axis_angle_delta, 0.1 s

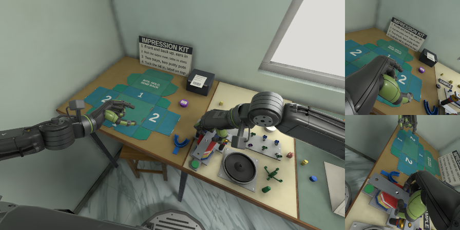R 393 -61 98, -1 -2 -100, 42 91 -3, 13, tips 17 26 107, 18 65 108, 6 45 62, -10 43 56, -22 42 51. L 418 220 137, 33 -79 -52, -92 -39 1, 41, tips 15 -9 125, 15 -85 125, 6 -44 75, -10 -40 66, -22 -39 60. Base. Camera 98 14 559, 63 11 -77, 17 -98 0

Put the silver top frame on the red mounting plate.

right position: 0.0 0.1 -0.4; gripper: 0.0; thumb: 0.0 1.1 -0.5; index: 0.2 -1.2 -0.6; middle: 0.0 0.0 0.0; ring: 0.0 -0.1 0.0; little: 0.1 -0.1 0.1
left position: 0.0 0.0 0.0; gripper: 4.1; thumb: 0.0 0.0 0.0; index: 0.0 0.1 0.0; middle: 0.0 0.0 0.0; ring: 0.0 0.0 0.0; little: 0.0 0.0 0.0
base: 0.0 0.0 0.0
